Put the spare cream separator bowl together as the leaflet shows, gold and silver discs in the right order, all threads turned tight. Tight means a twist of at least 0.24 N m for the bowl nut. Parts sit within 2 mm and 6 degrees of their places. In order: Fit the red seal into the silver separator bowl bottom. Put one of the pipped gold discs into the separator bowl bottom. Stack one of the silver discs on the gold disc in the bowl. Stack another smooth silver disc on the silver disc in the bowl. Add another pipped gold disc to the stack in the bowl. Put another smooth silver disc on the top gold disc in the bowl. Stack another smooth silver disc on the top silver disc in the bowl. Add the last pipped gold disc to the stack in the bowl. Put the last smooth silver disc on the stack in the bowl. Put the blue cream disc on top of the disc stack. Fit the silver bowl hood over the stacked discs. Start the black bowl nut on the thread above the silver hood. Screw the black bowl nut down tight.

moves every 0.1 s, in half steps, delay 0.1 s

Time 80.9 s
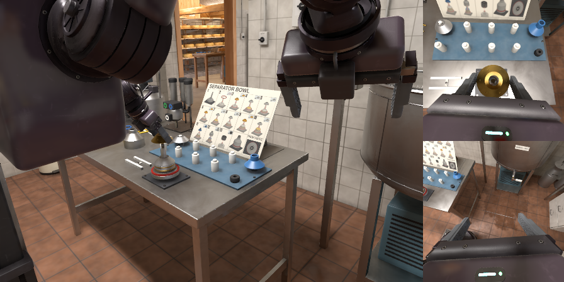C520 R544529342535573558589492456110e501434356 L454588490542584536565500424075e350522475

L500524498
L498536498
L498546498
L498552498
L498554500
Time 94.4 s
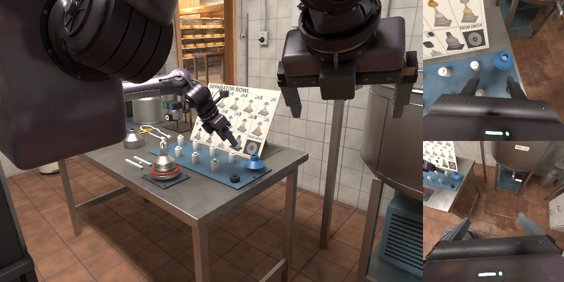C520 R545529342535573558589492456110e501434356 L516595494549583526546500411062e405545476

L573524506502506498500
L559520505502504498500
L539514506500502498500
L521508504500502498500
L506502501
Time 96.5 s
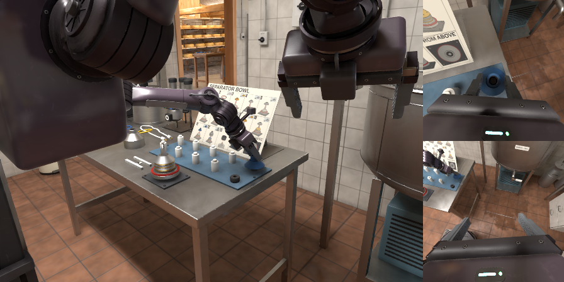C520 R545529342535573558589492456110e501434356 L537611496551583523541500409048e425543469

hold
hold
hold
hold
hold
hold
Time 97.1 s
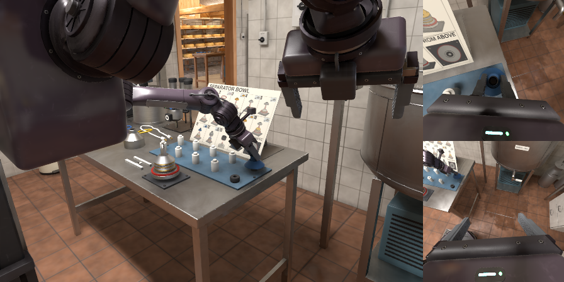C520 R545529342535573558589492456110e501434356 L537611496551583523541500409030e425543469

hold
L496498498500500500497
hold
hold
L498498500
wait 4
L496498498
hold
L496498500
hold
hold
L496482500
L496464500
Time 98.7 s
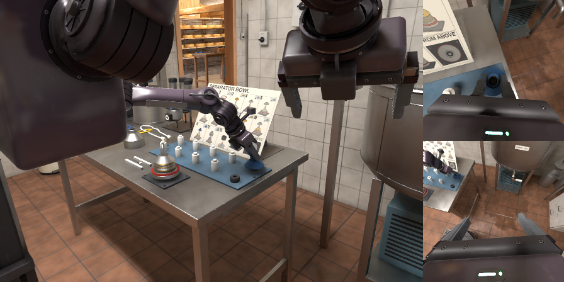C520 R545529342535573558589492456110e501434356 L537611496551583523541500409030e425543469

L488440499
L473428497500498500500
L443434494500494500500e450508520
L415448491500492500500
L399458493500490500500
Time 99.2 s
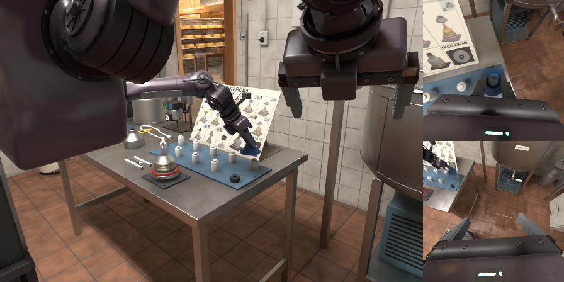C520 R545529342535573558589492456110e501434356 L533597496551583524542500409030e418542474

L397460493500490500500
L396464492500490500500
L394466492500490500500
L394472492498490500500
L392476490498488500500
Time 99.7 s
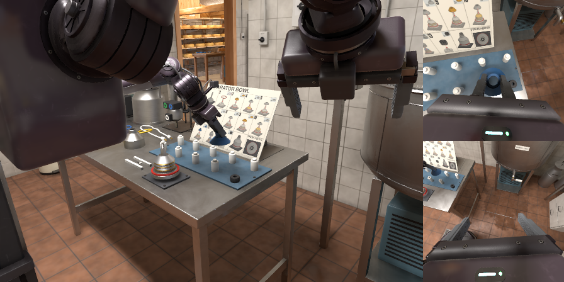C520 R544529342535573558589492456110e501434356 L503585494548582529551501414030e395544478

L390482490500488500500
L390488492500490502500e406462505
L390494490498490502500e402446503
L392498490498490500500
L404502491498492500500
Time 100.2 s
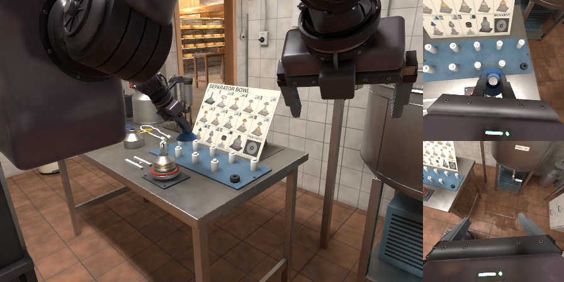C520 R544529342535573558589492456110e501434356 L476580492546582534559501419030e369536479

L421502493500492500500
L447500494e450458483
L469500495500498500500
L486500498
hold
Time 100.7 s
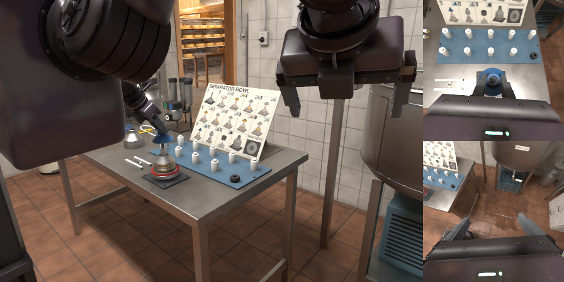C520 R544529342535573558589492456110e501434356 L454581490543582536564500423030e349522474

L498500498
hold
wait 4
L500498498
hold
L500498498
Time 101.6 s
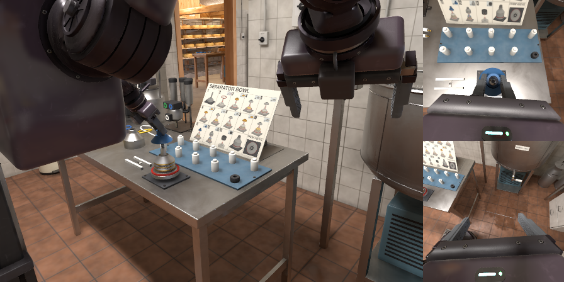C520 R544529342535573558589492456110e501434356 L454581490543583536564500424030e349521474

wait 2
L500510498
L500522498
L498532498
L498542498
L500548498
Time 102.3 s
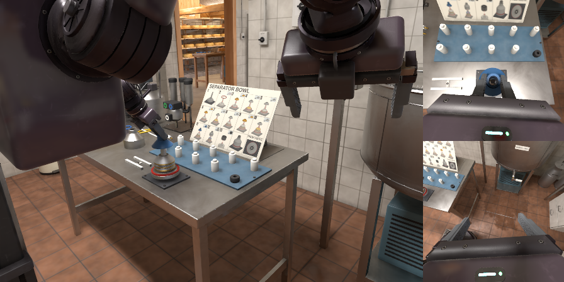C520 R544529342535573558589492456110e501434356 L454587490543583536564500424030e348522474

L500546498500500500500
L498536498
L498524498
L498516498
L498512498500500500518
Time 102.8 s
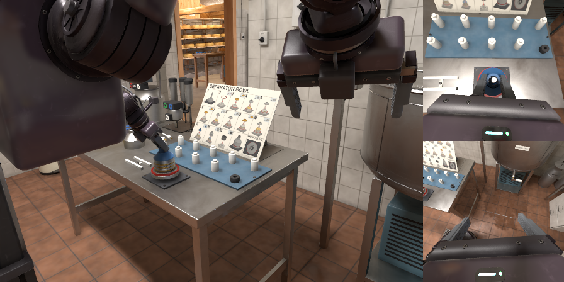C520 R544529342535573558589492456110e501434356 L454597490543583536564500424030e348525472

L498506498
L498502498
hold
hold
L500498498
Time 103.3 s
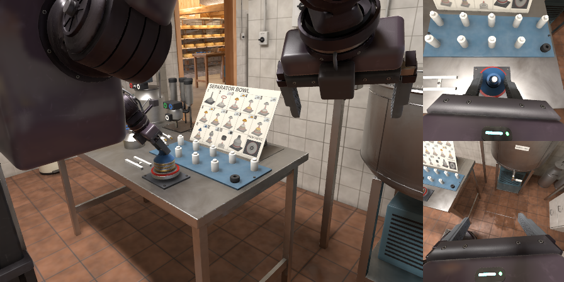C520 R544529342535573558589492456110e501434356 L454599490543583536564500424048e348525472

hold
hold
L500486498500496500500
L498468502500494500500
L489448513500488500500
L479438531500482500530
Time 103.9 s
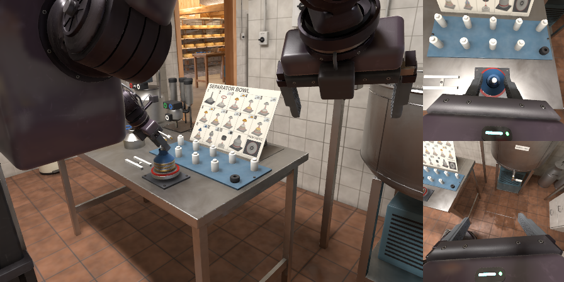C520 R544529342535573558589492456110e501434356 L454594490542583537567500426048e348525472

L466456556500480500500
L454482578500480502500
L447496586500480502500
L447502586500480500500
L447504584500482500500
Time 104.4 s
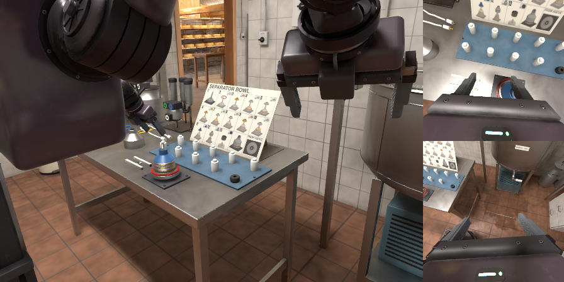C520 R544529342535573558589492456110e501434356 L444587507534583544579500439078e345515473

L449504584500482500500
L449504584502482500500
L449504584502482500500
L447506584500482500500
L449506584500482500500
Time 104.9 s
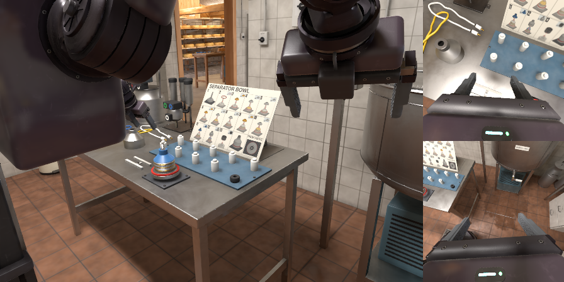C520 R544529342535573558589492456110e501434356 L430589531526583549589500453078e343509472

L449508584500482500500
L449510582500482500500
L449512582500482500500
L449512582502482502500
L451514580502482502500
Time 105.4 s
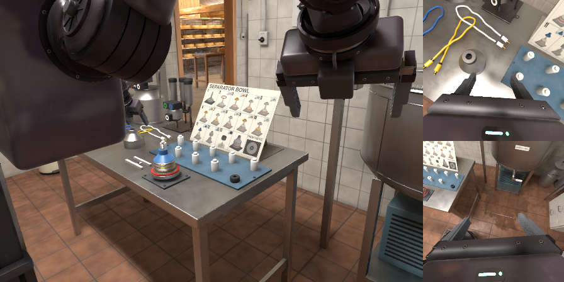C520 R544529342535573558589492456110e501434356 L414592558516583553596500471078e346516474

L452514578500482500500
L459512567500484500500
L466510552502488500500
L478506535502492502500
L486502520502494502500
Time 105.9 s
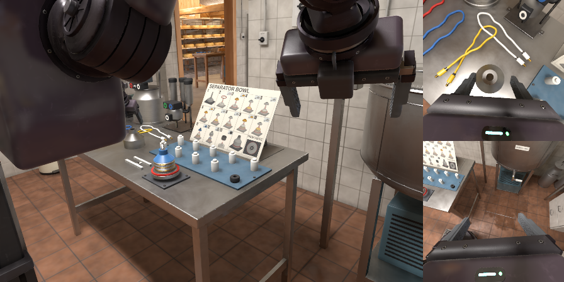C520 R544529343535573558589492456110e501434356 L404596576509583554599500484078e355525477

L495498507
L496496500
hold
hold
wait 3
L502496496
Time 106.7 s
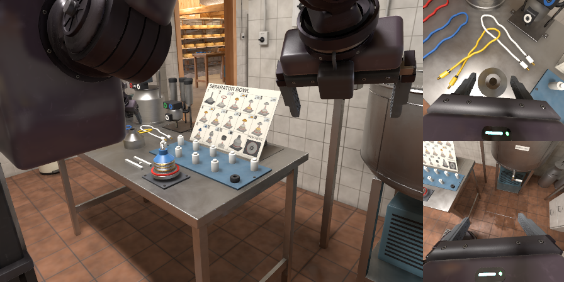C520 R544529342535573558589492456110e501434356 L402597579507583555599500487078e357526478

hold
L500496496
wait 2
L500512496500500500482
L500526496
L500532496
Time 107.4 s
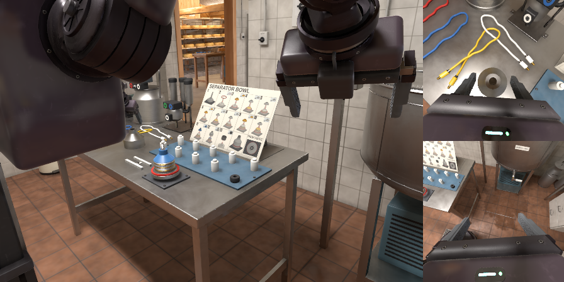C520 R544529342535573558589492456110e501434356 L402597579507583555599500487078e357526477

L500532496
L500526496
L500516496
L500508498
hold
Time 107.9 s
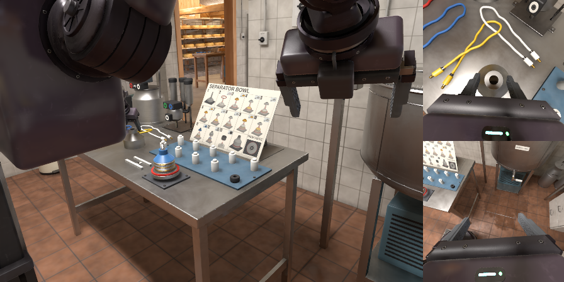C520 R544529342535573558589492456110e501434356 L402606579507583555599500487060e358529477

hold
L502496496500500500478
hold
hold
hold
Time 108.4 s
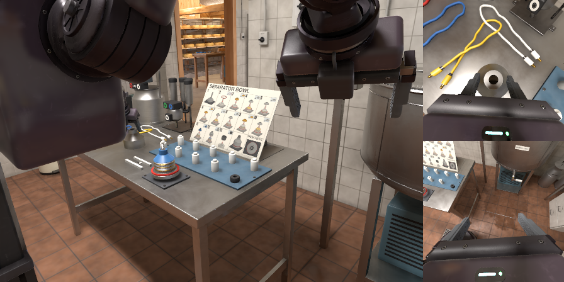C520 R544529342535573558589492456110e501434356 L402607579507583555599500487060e359530477

L500498498
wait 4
L500498498500500500490
hold
hold
hold
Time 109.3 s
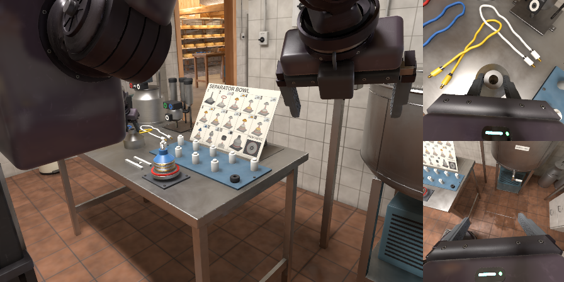C520 R544529342535573558589492456110e501434356 L402607579507583555599500487044e359530477

hold
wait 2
L500484498
L502468496
L510442483502504498500
L520426462502508498500
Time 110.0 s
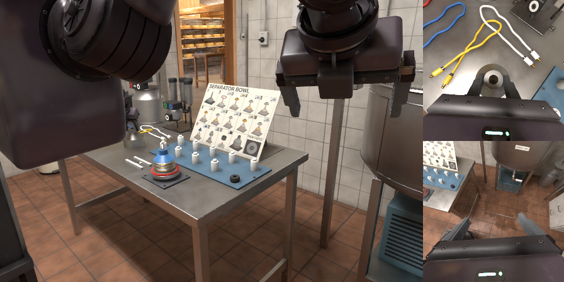C520 R544529343535573558589492456110e501434356 L402604579507584554599501487044e358528477

L531432438502514500500
L543446421502518500500
L549454414500520500500
L551454416500520500500
L551456416500520500500
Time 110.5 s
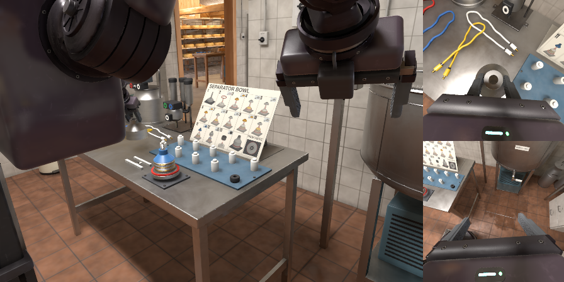C520 R544529342536573558589492456110e501434356 L411589562515583553596500473044e347516474

L549456414500520500500
L549454416500520500500
L549454414500522498500
L551456414502522498500
L551460414502520500500
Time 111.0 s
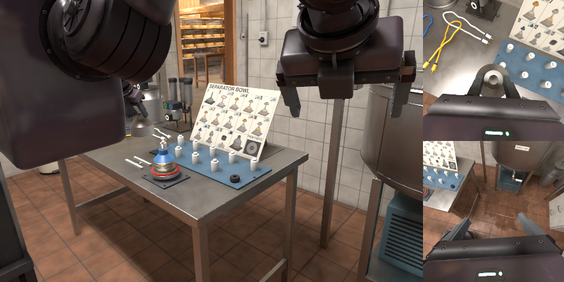C520 R544529342536573558589492456110e501434356 L425578539525584549589500455044e342504472

L552466412500520500500
L552472410500520498500
L552476410500520498500
L552482410500522500500
L552488410502522500500
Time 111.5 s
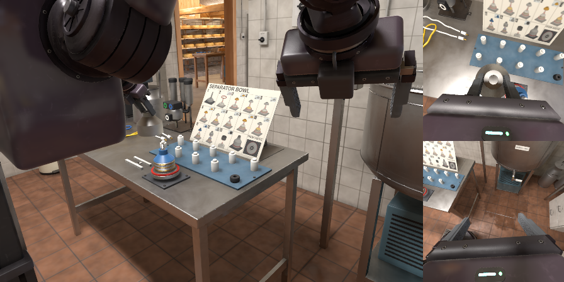C520 R544529342535573558589492456110e501434356 L439570515534584543579500438044e342504472

L552494410502520498500
L545496420500516498500
L535498436500514500500
L523498455500510500500
L513498472500506498500e515512504
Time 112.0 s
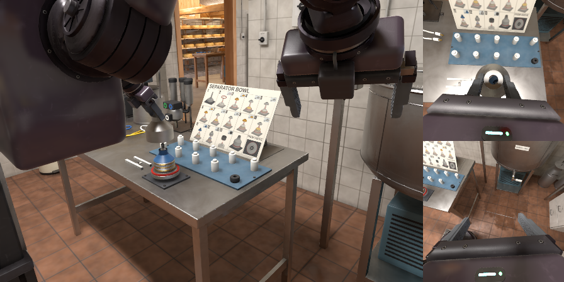C520 R544529342535573558589492456110e501434356 L452570493541583537567500426044e351520476

L504498485e506496503
Le504492504
hold
hold
hold
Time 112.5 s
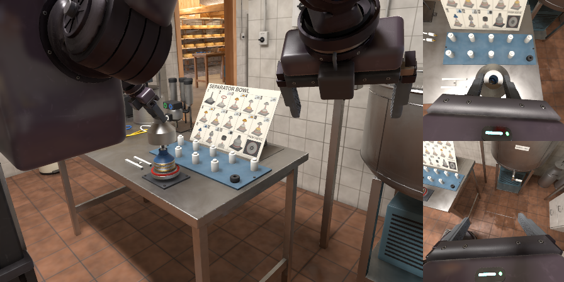C520 R544529342535573558589492456110e501434356 L454570489542583536565500424044e353520477

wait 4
L498508498
L498522498
L498534498
L498544498
L496556496
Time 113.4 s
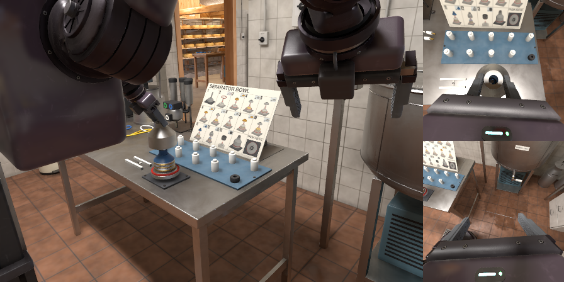C520 R544529342535573558589492456110e501434356 L454574490543583536565500424044e351520476

L496562496
L498560496
L500552496
L498538498
L498526496
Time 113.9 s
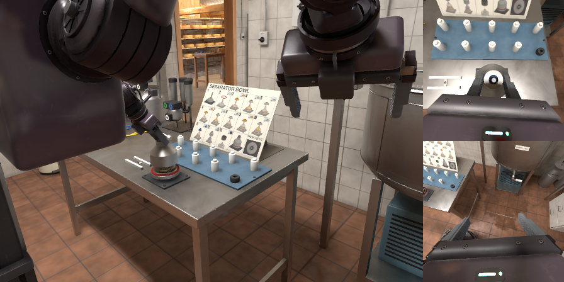C520 R544529342535573558589492456110e501434356 L454592490542583536565500424044e348523473

L500516496
L500512496500500500516
L500506498
hold
hold
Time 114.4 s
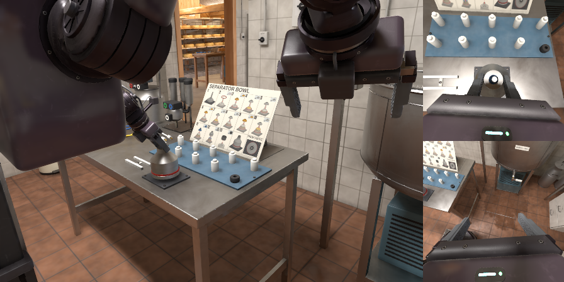C520 R544529342535573558589492456110e501434356 L454597490542583536565500424044e348525472

L498500498
hold
hold
hold
L498484496498496502500
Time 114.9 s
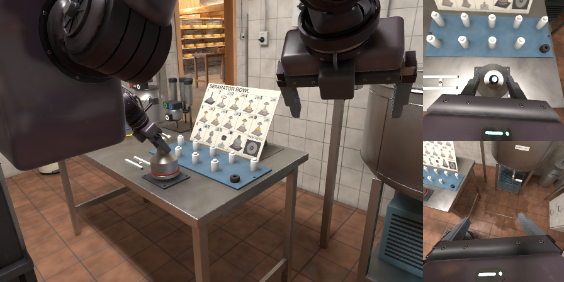C520 R544529342535573558589492456110e501434357 L454597490542583536565500424060e348525472

L502470496494492503500
L513460494487484506500e551528522
L527456491483476508500e588546534
L543472491485476510500e611548536
L557496486487480510500e615522539
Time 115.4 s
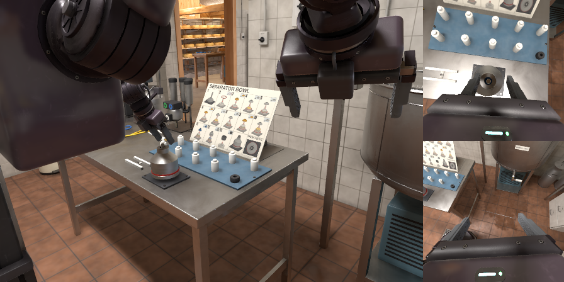C520 R544529342536573558589492456110e501434357 L458589488534588532575495434060e358530477

L564508483487480508500e614480546
L570514480485478508500e620456543
L578520479483476510500e628456530
L586524478483474510500e632468511
L590530476481472510500e628476496
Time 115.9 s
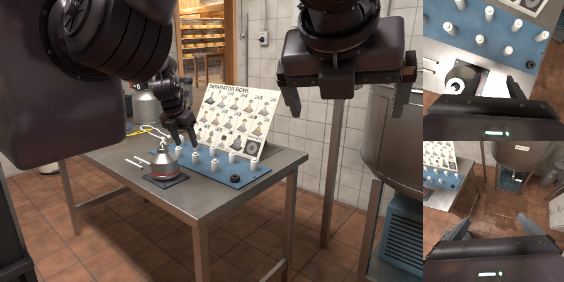C520 R544529342536573558589492456110e501434356 L478593484520595524588494452060e391526487

L590534476481472508500e625472484
L588536476481472508500e622470472
L584540478481472508500e618470461
L582544479481472508500e615476445
L573540484485476508500e605496432
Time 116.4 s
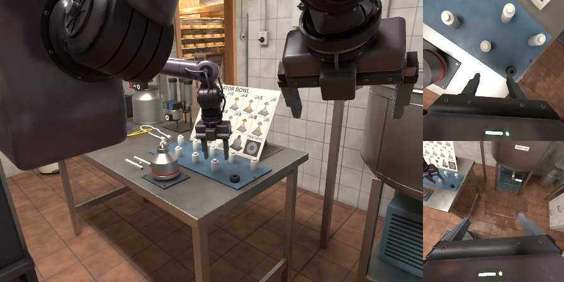C520 R545529342536573558589492456110e501434356 L503604477505599509598497479060e426518481

L559534487489480505500
L539524490490486503500
L519514494494492501500
L506506499498496500500
L500502500
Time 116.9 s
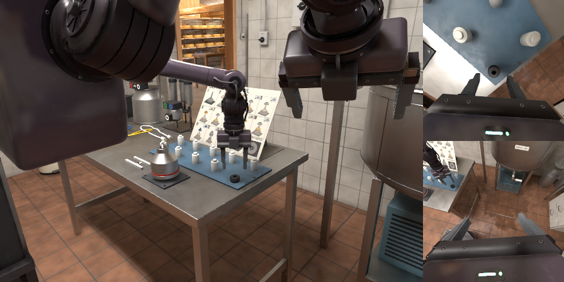C520 R545529342535573558589492456110e501434356 L516612474500600500600500493060e446519466

hold
hold
hold
hold
L494498501
L492498501
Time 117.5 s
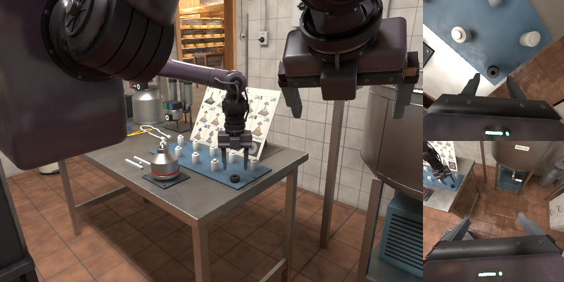C520 R545529342535573558589492456110e501434356 L516612474500600500600500493060e447519464

hold
hold
hold
L496506498500500500490
L496516498
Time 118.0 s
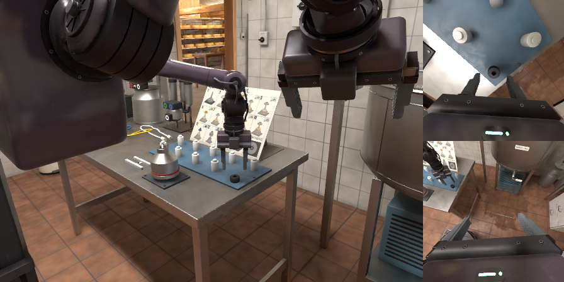C520 R545529342535573558589492456110e501434356 L516612475500600500600500493060e446519465

L494530499
L494538501
L496532498
L496522498
L496516500
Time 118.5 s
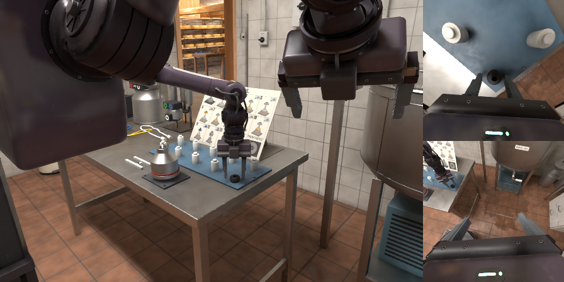C520 R545529342535573558589492456110e501434356 L515621474499600500600501493050e448523461

L496510498
L496504498
hold
hold
L494498499500500498479
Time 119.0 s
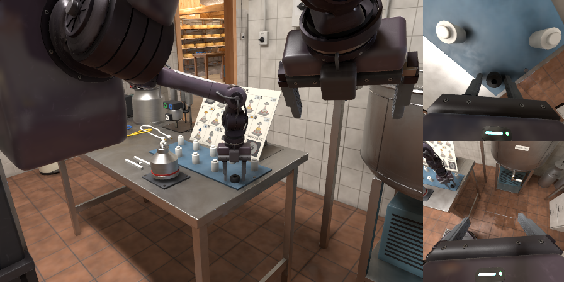C520 R545529342535573558589492456110e501434356 L515623475500600500600500493050e449525459

hold
hold
L498498498
hold
hold
